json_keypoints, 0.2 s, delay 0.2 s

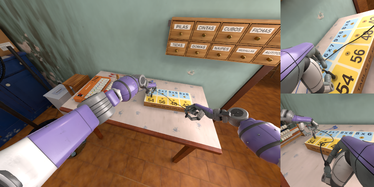R 496 -240 100, -17 74 -65, 98 22 0, 2, tips 17 34 107, 19 57 109, 7 46 62, -10 44 55. L 678 -31 88, 7 -7 -99, -74 66 -10, 9, tips 17 -30 106, 18 -64 108, 6 -44 76, -10 -40 66. Base. Camera 154 8 593, 72 7 -69, 9 -100 0
{"right": {"points": [516.1, -328.4, 178.0, 485.5, -241.9, 99.9, 506.7, -237.1, 99.9], "thumb": [17.1, 34.3, 106.6], "index": [18.5, 56.5, 108.5], "middle": [6.8, 45.6, 62.0], "ring": [-10.1, 44.0, 55.4]}, "left": {"points": [669.4, -22.5, 207.2, 667.8, -21.7, 86.4, 688.9, -40.7, 89.4], "thumb": [17.2, -30.2, 106.3], "index": [17.7, -63.9, 107.6], "middle": [5.8, -43.7, 75.5], "ring": [-9.7, -40.3, 65.7]}, "base": [0.0, 0.0, 0.000]}

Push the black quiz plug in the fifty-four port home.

{"right": {"points": [516.1, -328.3, 177.9, 486.1, -241.7, 99.8, 506.1, -237.2, 99.8], "thumb": [18.8, 46.6, 99.1], "index": [20.5, 45.5, 102.5], "middle": [6.8, 45.6, 62.1], "ring": [-10.0, 43.9, 55.5]}, "left": {"points": [671.4, -22.6, 205.8, 669.4, -20.8, 85.0, 690.9, -40.1, 87.8], "thumb": [17.2, -30.7, 106.7], "index": [17.6, -63.5, 107.5], "middle": [6.0, -43.7, 74.0], "ring": [-9.7, -40.3, 65.8]}}
